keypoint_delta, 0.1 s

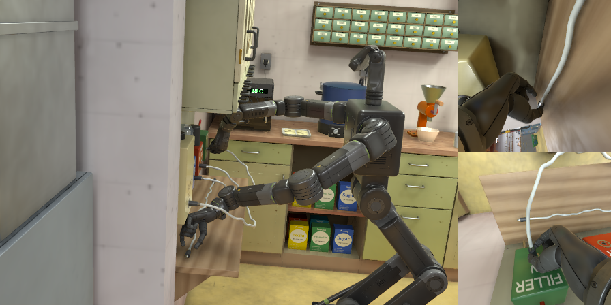R -44 615 2406, -63 48 60, 20 86 -47, 1, tips 17 39 122, 16 64 126, 7 45 62, -10 43 56, -22 42 51. L -86 767 1649, -13 67 -73, 99 11 -7, 16, tips 15 -25 125, 15 -69 125, 6 -43 74, -10 -41 66, -21 -40 60. Base. Camera 794, 2 25 97, 100 -6 0

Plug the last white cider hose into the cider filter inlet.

R485492507499505495497497499t501524489i505464483m500500500r500500500l500500500 L499501501496499499505500499t500500500i500500500m500500500r500500500l500500500 B500500500
